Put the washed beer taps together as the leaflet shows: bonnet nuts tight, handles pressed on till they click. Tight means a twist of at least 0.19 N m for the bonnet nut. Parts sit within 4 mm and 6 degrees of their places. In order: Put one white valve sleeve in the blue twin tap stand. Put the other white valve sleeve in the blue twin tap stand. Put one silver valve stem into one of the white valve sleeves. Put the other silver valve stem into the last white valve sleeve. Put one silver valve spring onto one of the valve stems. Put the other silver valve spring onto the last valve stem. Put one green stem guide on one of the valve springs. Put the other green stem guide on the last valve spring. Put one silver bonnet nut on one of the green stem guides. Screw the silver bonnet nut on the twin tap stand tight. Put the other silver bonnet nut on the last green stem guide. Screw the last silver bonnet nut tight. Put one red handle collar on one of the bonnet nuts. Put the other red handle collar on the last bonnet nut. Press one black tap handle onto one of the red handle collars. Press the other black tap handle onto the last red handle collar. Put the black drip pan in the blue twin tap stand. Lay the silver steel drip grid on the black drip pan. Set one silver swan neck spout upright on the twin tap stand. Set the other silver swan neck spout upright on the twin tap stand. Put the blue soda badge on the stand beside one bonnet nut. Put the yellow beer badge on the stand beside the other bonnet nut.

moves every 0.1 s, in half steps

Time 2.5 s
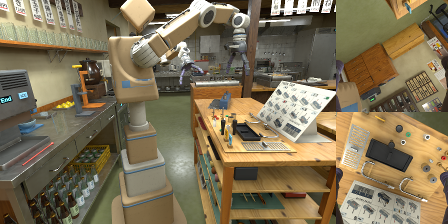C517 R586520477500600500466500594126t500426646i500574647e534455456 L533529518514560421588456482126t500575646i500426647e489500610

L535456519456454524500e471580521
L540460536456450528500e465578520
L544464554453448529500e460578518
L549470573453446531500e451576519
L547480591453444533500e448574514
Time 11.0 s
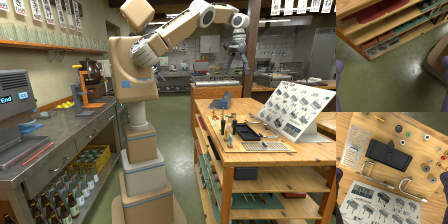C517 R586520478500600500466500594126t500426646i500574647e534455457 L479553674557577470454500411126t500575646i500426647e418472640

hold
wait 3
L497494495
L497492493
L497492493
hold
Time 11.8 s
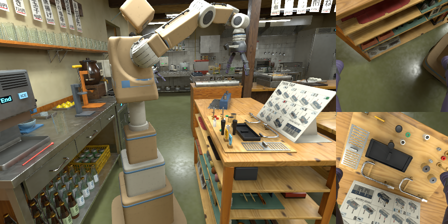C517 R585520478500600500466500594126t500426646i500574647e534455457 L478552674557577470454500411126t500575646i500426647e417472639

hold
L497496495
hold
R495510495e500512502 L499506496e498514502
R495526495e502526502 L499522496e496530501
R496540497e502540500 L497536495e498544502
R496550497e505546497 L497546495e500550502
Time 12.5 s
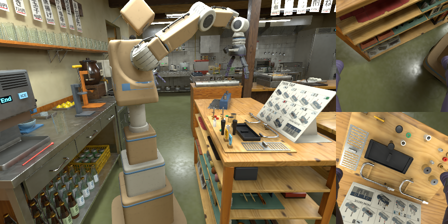C517 R586526478500600500466500594126t500426646i500574647e535460456 L478558674557576470454500411126t500575646i500426647e416477639

R495550495e505548497 L499546496e502552502
R495544495e502546502 L499540496e502548502
R497540495e501544504 L496538497e500548502
R496534497e500540508 L497532495e500542502
R496520497e495534515 L499516496e498530498
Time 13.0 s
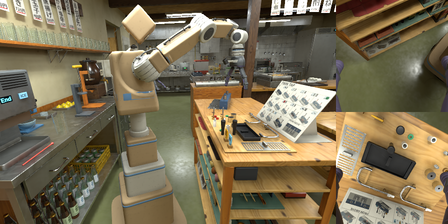C517 R586538478500600500466500594126t500426646i500574647e535471454 L478570674557576470454500411126t500575646i500426647e415490640

hold
hold
hold
hold
hold
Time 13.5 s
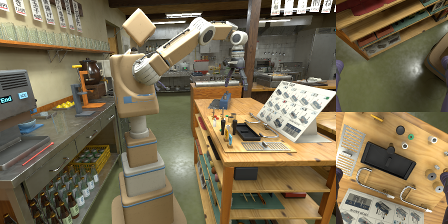C517 R586539478500600500466500594126t500426646i500574647e535473455 L478571674557577470454500411126t500575646i500426647e415491639

L493498472e503480495
L487498444500502500500e505456485
R495498495 L480494416500508500500e513442478
L477496400500512500500e519442475
L476498393500514500500e531446476
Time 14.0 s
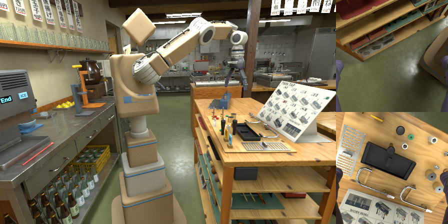C517 R585539478500600500466500594126t500426646i500574647e535473455 L475571658555577468450500413126t500575646i500426647e417479634

R496500497 L477498391498516500500e547450477
L476498393498518500500e562458478
L478498396498516500500e567468479
L480498406498512500500e561476480
L483498423498510500500e552486486
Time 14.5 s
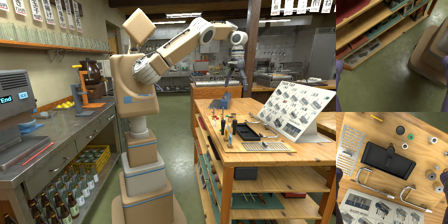C517 R585539478500600500466500594126t500426646i500574647e535473456 L470571630551577462440501420126t500575646i500426647e432467627

L487498444e535494491
L491498464
L495498483
L498496491500502500500
L499496496
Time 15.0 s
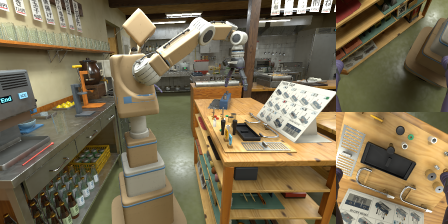C517 R585539478500600500466500594126t500426646i500574647e534473456 L468571622550577460438500422126t500575646i500426647e437465625

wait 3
L498498498
hold
L498498500
hold
hold
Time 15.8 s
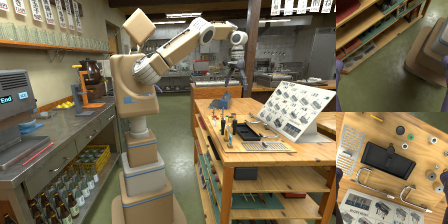C517 R585539478500600500466500594126t500426646i500574647e535473456 L468571622550577460437500422126t500575646i500426647e437466626

hold
B500500498
B501500493
B502500487
B502499480
B503499472
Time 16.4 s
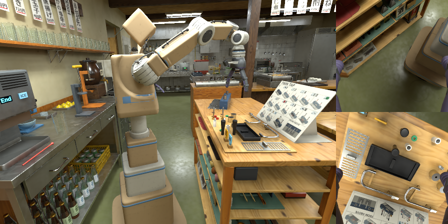C517 R585539473500600500470500595126t500426646i500574647e533473452 L473571621548577458434500425126t500575646i500426647e442466626

B504499465
B504499458
B504499453
B506499446
B507498440
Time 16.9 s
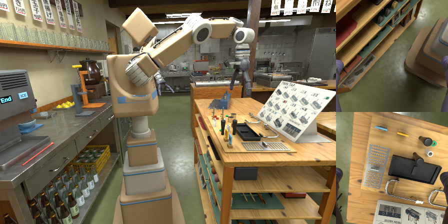C517 R580539450500600500486500599126t500426646i500574647e526473439 L495571615541577450423500437126t500575646i500426647e465466625

B507498435
L499496496 B507498431
B507498428
B508498424
B508498422
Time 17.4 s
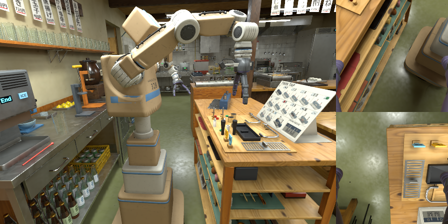C517 R566539416500600500513500599126t500426646i500574647e510473420 L527571598526577441409500460126t500575646i500426647e502465616

B508497420
B508497418
B509498416
B509498418
B508497417
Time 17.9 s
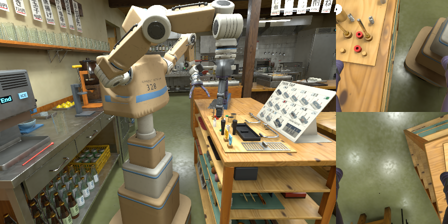C517 R538539383500600500543500590126t500426646i500574647e486473404 L558571568506577436400500490126t500575646i500426647e539465593

B508497420
B508498419
B508498424
B508498426
B507498429
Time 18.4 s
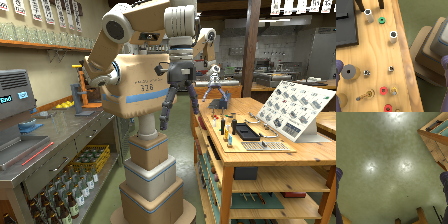C517 R502539362500600500568500573126t500426646i500574647e459473397 L577571532487577437402500520126t500575646i500426647e566465561

B507498435
B507498437
B505499445
B505499450
B505499456
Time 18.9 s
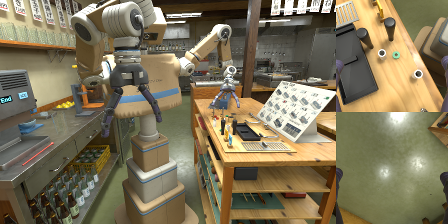C517 R472539353500600500583500556126t500426646i500574647e438473397 L583571502473577442409500542126t500575646i500426647e580466533

B504499462
B503499469
B503499475
B502499483
B501500490
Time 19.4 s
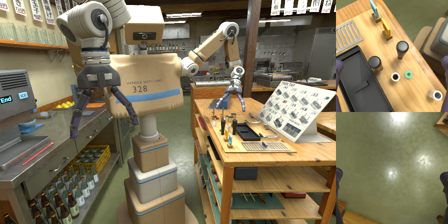C517 R457539351500600500589500546126t500426646i500574647e428473398 L584571486467577445414500552126t500575646i500426647e584465518

hold
hold
hold
hold
L498498502t500498500i500502500
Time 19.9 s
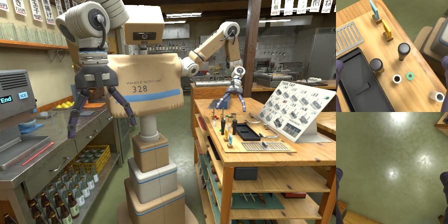C517 R456539351500600500589500546126t500426646i500574647e428473398 L584571486467577445415500552126t500574646i500426647e584465517

L497502504t500488500i500512500
L497504505t500488500i500512500
L497504505t500490500i500511500
L496504507t500493500i500511500
L496506507t500495500i500511500
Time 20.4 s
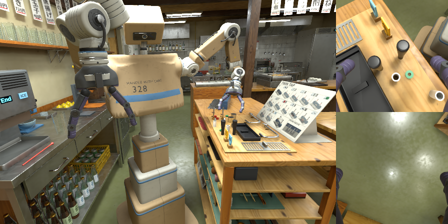C517 R457539351500600500589500546126t500426646i500574647e428473398 L584573487467577445415500552098t500559647i500444647e585467517

L497506505t500495500i500511500
L499508506500498500500t500494500i500511500
L498510508t500493500i500511500
L496512507500498500500t500492500i500511500
L496512507t500492500i500511500
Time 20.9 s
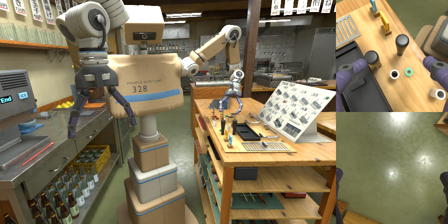C517 R457539351500600500589500546126t500426646i500574647e428473398 L584577488467577445414500551072t500548647i500460647e587470519

L496514507500498500500t500492500i500512500
L497516505500496500500t500492500i500512500
L497516505t500492500i500506500
L497516505500498498500t500489500i500505500
L497516505500498498500t500488500
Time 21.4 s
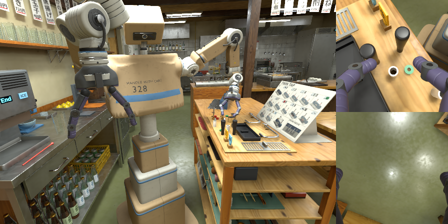C517 R457539351500600500589500546126t500426646i500574647e428473398 L584582490469577444413500549045t500534647i500472647e590474520

L497514504500498500500t500497499i500507498
L497512504t500487496i500522493
L497512504t500494498i500507498
L498510502t500486497i500513496
L498508502t500503502i500487503
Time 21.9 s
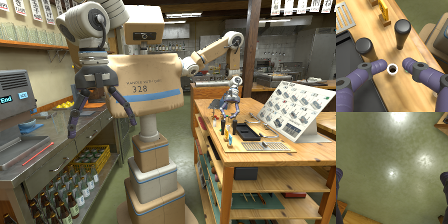C517 R457539351500600500589500546126t500426646i500574647e428473398 L584586490469577444412500548015t500520643i500488643e593478521

L498508502i500488503
L498508502
L498506502
L498506502
L498506502
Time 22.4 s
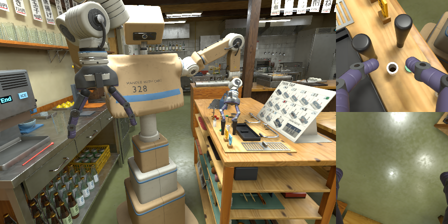C517 R457539351500600500589500546126t500426646i500574647e428473398 L584589490469576444412500548035t500526646i500475646e594480522

L496504501
L496504501
L498504502
L498502502
L498502502
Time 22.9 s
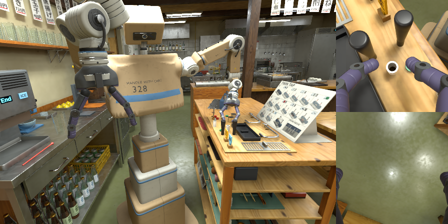C517 R457539351500600500589500546126t500426646i500574647e428473398 L584591490469577444412500548035t500526646i500475646e595482522

L496502501
L496500501
L498500502
L498502502
hold
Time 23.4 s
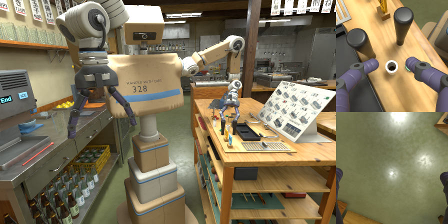C517 R457539351500600500589500546126t500426646i500574647e428473398 L584592490469577444412500548035t500526646i500475646e595483523

L498498500
hold
hold
hold
L498514502
L500532502500498500500
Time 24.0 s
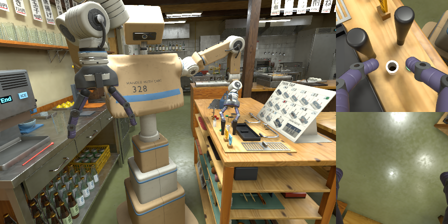C517 R456539351500600500589500546126t500426646i500574647e428473398 L584593490469577444412500548035t500526646i500475646e596485523

L500532502
L498520502
L496508501500500498500
hold
hold
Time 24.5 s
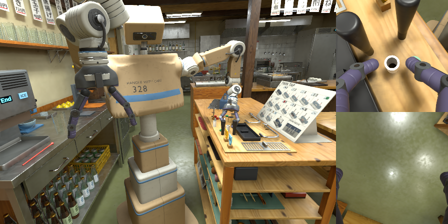C517 R456539351500600500589500546126t500426646i500574647e428473398 L584599490470577443412500548035t500526646i500475646e598490525

Lt500495500i500504500
hold
Lt500495500i500504500
Lt500495500i500504500
L498496500t500495500i500504500
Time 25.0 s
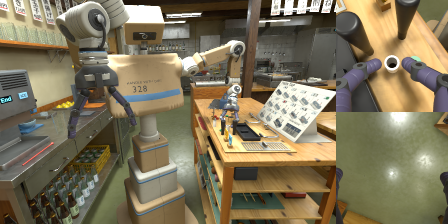C517 R457539351500600500589500546126t500426646i500574647e428473398 L585599490470577444412500548025t500520646i500479646e598490525

Lt500495500i500504500
Lt500495500i500504500
Lt500495500i500504500
Lt500498499i500503499
Lt500494497i500511496
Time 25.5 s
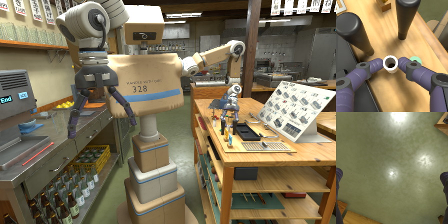C517 R457539351500600500589500546126t500426646i500574647e428473398 L585599490470577444412500548016t500515646i500482647e598489525

Lt500489495i500518493
Lt500488494i500519492
Lt500487495
hold
hold
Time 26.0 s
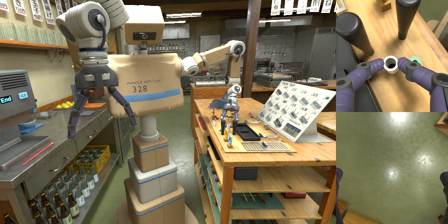C517 R457539351500600500589500546126t500426646i500574647e428473398 L585599490470577444412500548014t500514646i500484646e598489525

L498472502
L497446505
L499430526500506500500
L500426553500512500500
L501436576500522500500
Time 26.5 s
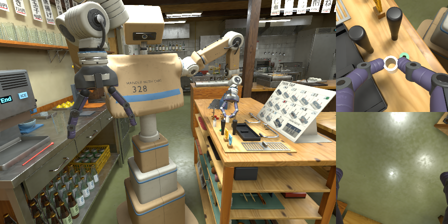C517 R456539351500600500589500546126t500426646i500574647e428473398 L585584498467577446415501553014t500514646i500484646e593478522

L502450590500532502500
L505460599500542502500
L505468597500548502500
L505470599500552502500
L504470601500558500500
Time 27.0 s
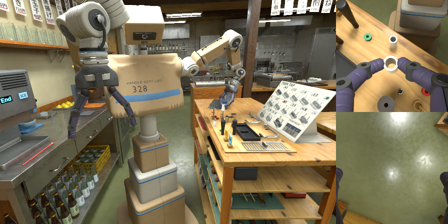C517 R457539351500600500589500546126t500426646i500574647e428473398 L586575525447577464444501583014t500514646i500484646e592477525

L502470600500560500500
L503470598502560500500
L503470598502562500500
L502470600502564502500
L502470600502562502500
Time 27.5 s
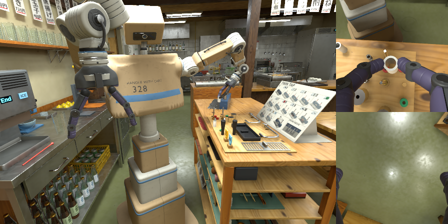C517 R457539351500600500589500546126t500426646i500574647e428473398 L588567553436577498498500600014t500514646i500484646e595482519

L502470600502560500500
L502468600500558500500
L502468602500554500500
L502470602502546500500
L500470600502540500500
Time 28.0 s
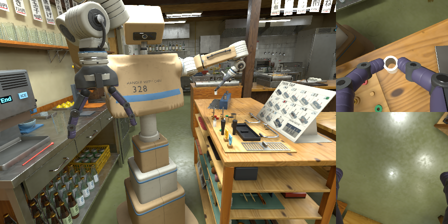C517 R457539351500600500589500546126t500426646i500574647e428473398 L589560581443577528544501590014t500514646i500484646e599493513

L501474586502532500500
L500478569502522500500
L500484551502512498500
L498490532500506498500
L496492518
